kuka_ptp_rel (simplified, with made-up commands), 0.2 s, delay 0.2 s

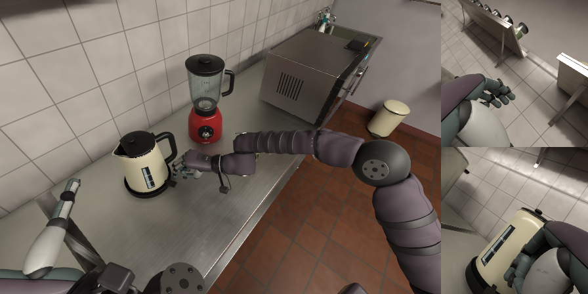R joints -8 50 0 78 98 33 -130, 745 88 97, 40 51 -76, 51 56 65, 0, tips 22 47 89, 16 42 141, 7 35 80, -9 32 70, -22 32 63. L joints 5 -14 12 125 42 -56 24, 568 362 471, 99 -5 9, -2 -97 -25, 114, tips 15 24 137, 21 -109 141, 4 -109 141, -13 -110 136, -28 -111 118. Torso joints 530. Camera 316 217 733, 55 -40 -74, -54 -84 5

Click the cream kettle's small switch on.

R: PTP_REL {A1 0.42, A2 2.96, A3 0.18, A4 -2.23, A5 0.73, A6 0.28, A7 -1.26}
